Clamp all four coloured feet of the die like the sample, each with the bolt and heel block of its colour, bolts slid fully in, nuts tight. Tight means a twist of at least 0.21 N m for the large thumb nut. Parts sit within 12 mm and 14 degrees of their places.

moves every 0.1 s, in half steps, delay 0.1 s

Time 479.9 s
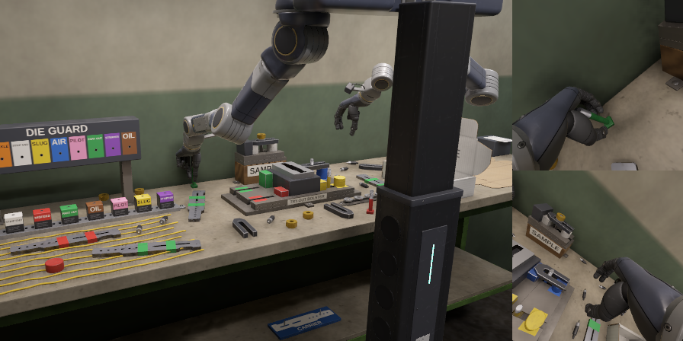C515 R579575655493599513453485587053t515513624i524580625m507581625r490540566l479539560e674535614 L445619653500600501538501408026t515474625i524433625m507433626r490460566l479461560e486555558

Lt500494500i500505500m500505500
L501498503498500499500t500494500
Lt500494500i500505500m500505500
Lt500494500i500505500m500506500
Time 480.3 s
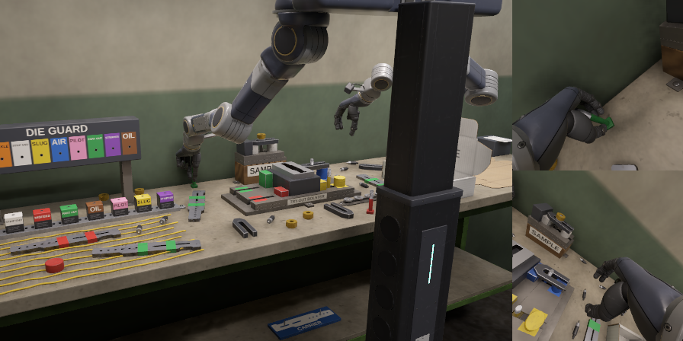C515 R579575655493599513453485587053t515513624i524580625m507581625r490540566l479539560e674535614 L445619653500600500538500408017t515469625i524437625m507437625r490460566l479461560e486554559

Lt500499500i500505500m500505500
Li500505500m500506500
Li500505500m500506500
Li500506500m500506500
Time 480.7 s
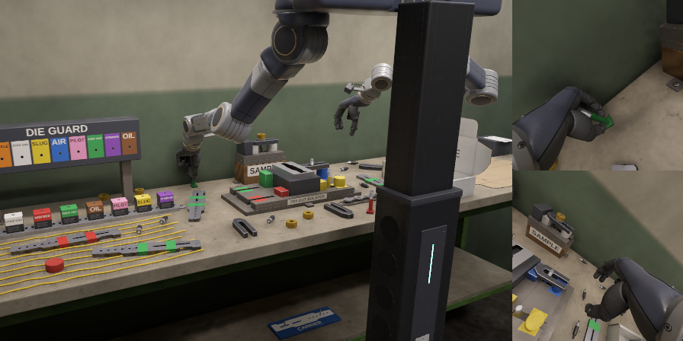C515 R579575655493599513453485587053t515513624i524580625m507581625r490540566l479539560e674535614 L445619653500600500538500408009t515467625i524442626m507443626r490460566l479461560e486554559

Li500506500
Lt500493499i499502499m499501499r500500499l500500499
Lt501488497i499502498m499502498r500500497l500500498
L502496496t502485495i499503497m499503497l501500497
